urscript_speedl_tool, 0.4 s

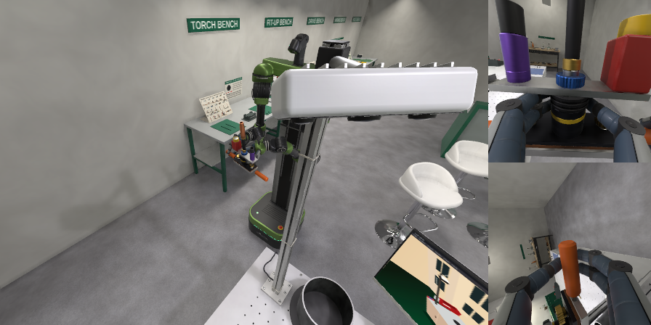R -77 693 1036, -64 52 -56, 38 85 36, 16, tips 0 -16 145, 12 16 146, -12 17 146. L 8 648 927, -74 14 -66, -67 -2 75, 39, tips 0 27 144, 12 -29 147, -12 -28 146. Base. Camera 1866, 1 59 81, 100 -1 0

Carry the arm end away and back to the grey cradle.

speedl(in_tool([0.003, 0.000, 0.000, 0.00, 0.00, 0.00]), a=5) # right
rq_move(253) # right
set_thumb([0.000, 0.000, 0.000]) # right
set_index([0.000, 0.000, 0.000]) # right
set_middle([0.000, 0.000, 0.000]) # right
speedl(in_tool([0.000, 0.003, 0.000, 0.00, 0.00, 0.00]), a=5) # left
rq_move(206) # left
set_thumb([0.000, 0.000, 0.000]) # left
set_index([0.000, 0.000, 0.000]) # left
set_middle([0.000, 0.000, 0.000]) # left
set_base([0.162, -0.257, 0.000])
